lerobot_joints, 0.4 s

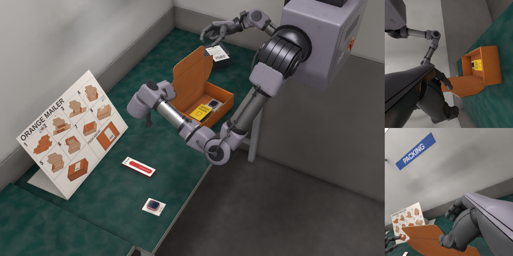R joints -1 13 120 57 -59 34, 494 -140 1056, 8 90 -42, 100 -8 3, 39, tips 15 20 124, 23 74 125, 5 74 125, -11 40 66, -27 38 60. L joints 11 25 101 92 -87 -128, 496 188 1000, 61 -57 -54, 61 78 -13, 23, tips 15 -20 124, 23 -74 126, 5 -43 74, -11 -40 66, -27 -37 60. Torso joints 551. Base. Camera -312 1203 2112, 39 -59 -71, -84 -55 0
{"right_j1.pos": -1.1, "right_j2.pos": 13.0, "right_j3.pos": 120.3, "right_j4.pos": 57.3, "right_j5.pos": -59.5, "right_j6.pos": 33.9, "right_grip.pos": 41, "right_thumb_x.pos": 15.0, "right_thumb_y.pos": 19.6, "right_thumb_z.pos": 124.0, "right_index_x.pos": 22.9, "right_index_y.pos": 73.7, "right_index_z.pos": 125.3, "right_middle_x.pos": 5.0, "right_middle_y.pos": 73.6, "right_middle_z.pos": 125.1, "right_ring_x.pos": -11.3, "right_ring_y.pos": 40.4, "right_ring_z.pos": 66.3, "right_little_x.pos": -27.1, "right_little_y.pos": 37.7, "right_little_z.pos": 59.6, "left_j1.pos": 10.7, "left_j2.pos": 24.7, "left_j3.pos": 101.5, "left_j4.pos": 92.3, "left_j5.pos": -86.5, "left_j6.pos": -128.2, "left_grip.pos": 24, "left_thumb_x.pos": 15.0, "left_thumb_y.pos": -20.1, "left_thumb_z.pos": 124.1, "left_index_x.pos": 22.9, "left_index_y.pos": -73.5, "left_index_z.pos": 125.5, "left_middle_x.pos": 5.0, "left_middle_y.pos": -43.5, "left_middle_z.pos": 73.9, "left_ring_x.pos": -11.3, "left_ring_y.pos": -40.0, "left_ring_z.pos": 66.4, "left_little_x.pos": -27.0, "left_little_y.pos": -37.5, "left_little_z.pos": 59.9, "t1.pos": 551.4, "forward.pos": 0.0, "left.pos": 0.0, "turn_left.pos": 0.0}

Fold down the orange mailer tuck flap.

{"right_j1.pos": -1.1, "right_j2.pos": 13.1, "right_j3.pos": 120.3, "right_j4.pos": 57.4, "right_j5.pos": -59.5, "right_j6.pos": 33.9, "right_grip.pos": 41, "right_thumb_x.pos": 15.1, "right_thumb_y.pos": 19.5, "right_thumb_z.pos": 124.0, "right_index_x.pos": 22.9, "right_index_y.pos": 73.3, "right_index_z.pos": 125.3, "right_middle_x.pos": 5.0, "right_middle_y.pos": 73.3, "right_middle_z.pos": 125.2, "right_ring_x.pos": -11.3, "right_ring_y.pos": 40.9, "right_ring_z.pos": 66.1, "right_little_x.pos": -27.1, "right_little_y.pos": 37.7, "right_little_z.pos": 59.7, "left_j1.pos": 15.8, "left_j2.pos": 20.3, "left_j3.pos": 96.1, "left_j4.pos": 88.1, "left_j5.pos": -101.0, "left_j6.pos": -141.0, "left_grip.pos": 24, "left_thumb_x.pos": 15.0, "left_thumb_y.pos": -20.0, "left_thumb_z.pos": 124.1, "left_index_x.pos": 22.8, "left_index_y.pos": -73.6, "left_index_z.pos": 125.5, "left_middle_x.pos": 5.0, "left_middle_y.pos": -43.5, "left_middle_z.pos": 73.8, "left_ring_x.pos": -11.3, "left_ring_y.pos": -40.0, "left_ring_z.pos": 66.6, "left_little_x.pos": -27.1, "left_little_y.pos": -37.3, "left_little_z.pos": 59.7, "t1.pos": 551.4, "forward.pos": -0.2, "left.pos": 0.1, "turn_left.pos": 0.0}
